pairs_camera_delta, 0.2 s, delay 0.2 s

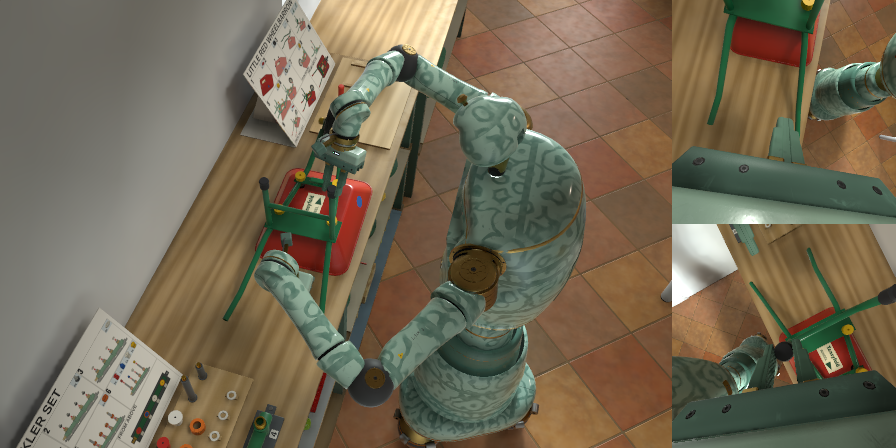R -9 -86 1610, -19 81 55, -86 -41 30, 24. L -97 144 1568, 12 22 97, 95 25 -17, 0. Base. Camera 2391, 0 -59 -80

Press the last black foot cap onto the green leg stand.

R: position x=+0 y=+7 z=+10 rotation rx=+0.5 ry=-0.1 rz=-0.5 grip=-24 | L: position x=+0 y=+0 z=+0 | base forward=+0 left=+0 turn_left=+0.0
